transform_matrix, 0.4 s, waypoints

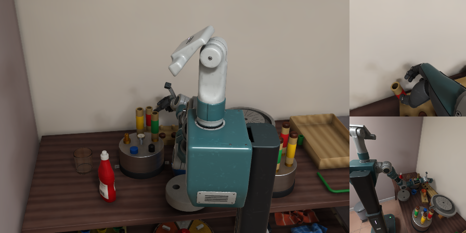R 237 -812 983, 75 -26 -61, -33 -94 0, 42, tips 15 18 125, 24 75 125, 7 75 126, -10 40 66, -21 39 59. Base. Camera 128 1001 2010, 1 -86 -51, -100 -2 1
matrix: 0.579 -0.328 0.747 0.237 -0.201 -0.945 -0.259 -0.812 0.790 0.000 -0.613 0.983; gripper: 0.042; thumb: 0.015 0.018 0.125; index: 0.024 0.075 0.125; middle: 0.007 0.075 0.126; ring: -0.010 0.040 0.066; little: -0.021 0.039 0.059
base: 0.000 0.000 0.000

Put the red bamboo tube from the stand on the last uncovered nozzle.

matrix: 0.579 -0.331 0.745 0.272 -0.208 -0.944 -0.258 -0.825 0.788 -0.006 -0.615 0.955; index: 0.024 0.076 0.126
